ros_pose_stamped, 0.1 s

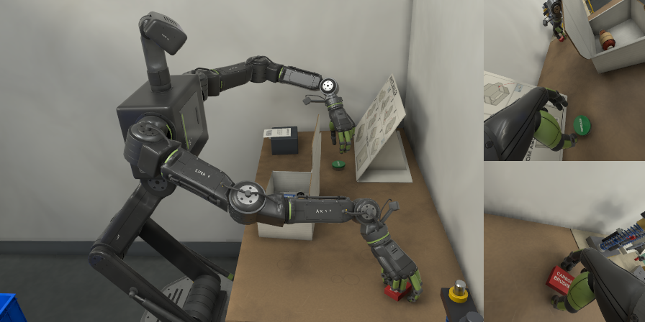R 701 -300 15, 0 0 -100, 77 -64 0, 59, tips 15 10 124, 24 84 126, 6 84 125, -10 40 66, -21 39 60. L 537 326 96, 0 0 -100, -48 88 0, 57, tips 15 -11 125, 23 -83 126, 6 -83 125, -10 -40 66, -21 -39 60. Base. Camera 570 -1181 884, -23 85 -48, 97 21 -11
right_pose: {position: {x: 0.7007, y: -0.3001, z: 0.0146}, orientation: {x: 0.905, y: 0.426, z: -0.001, w: 0.001}}
right_gripper: {position: 0.0594}
right_thumb: {thumb_x: 0.0150, thumb_y: 0.0096, thumb_z: 0.1243}
right_index: {index_x: 0.0238, index_y: 0.0837, index_z: 0.1258}
right_middle: {middle_x: 0.0062, middle_y: 0.0843, middle_z: 0.1253}
right_ring: {ring_x: -0.0099, ring_y: 0.0402, ring_z: 0.0662}
right_little: {little_x: -0.0209, little_y: 0.0388, little_z: 0.0598}
left_pose: {position: {x: 0.5372, y: 0.3263, z: 0.0965}, orientation: {x: 0.248, y: -0.969, z: -0.001, w: 0.002}}
left_gripper: {position: 0.0572}
left_thumb: {thumb_x: 0.0150, thumb_y: -0.0108, thumb_z: 0.1245}
left_index: {index_x: 0.0235, index_y: -0.0830, index_z: 0.1257}
left_middle: {middle_x: 0.0063, middle_y: -0.0830, middle_z: 0.1254}
left_ring: {ring_x: -0.0096, ring_y: -0.0400, ring_z: 0.0663}
left_little: {little_x: -0.0211, little_y: -0.0391, little_z: 0.0598}
base: {forward: 0.0000, left: 0.0000, turn_left: 0.000}

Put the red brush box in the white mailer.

right_pose: {position: {x: 0.7005, y: -0.2999, z: 0.0140}, orientation: {x: 0.903, y: 0.430, z: -0.002, w: 0.001}}
right_gripper: {position: 0.0596}
right_thumb: {thumb_x: 0.0151, thumb_y: 0.0093, thumb_z: 0.1243}
right_index: {index_x: 0.0238, index_y: 0.0840, index_z: 0.1259}
right_middle: {middle_x: 0.0062, middle_y: 0.0839, middle_z: 0.1253}
right_ring: {ring_x: -0.0100, ring_y: 0.0402, ring_z: 0.0659}
right_little: {little_x: -0.0206, little_y: 0.0387, little_z: 0.0598}
left_pose: {position: {x: 0.5370, y: 0.3263, z: 0.0966}, orientation: {x: 0.248, y: -0.969, z: -0.002, w: 0.002}}
left_gripper: {position: 0.0573}
left_thumb: {thumb_x: 0.0149, thumb_y: -0.0106, thumb_z: 0.1248}
left_index: {index_x: 0.0234, index_y: -0.0830, index_z: 0.1258}
left_middle: {middle_x: 0.0063, middle_y: -0.0834, middle_z: 0.1254}
left_little: {little_x: -0.0209, little_y: -0.0391, little_z: 0.0599}
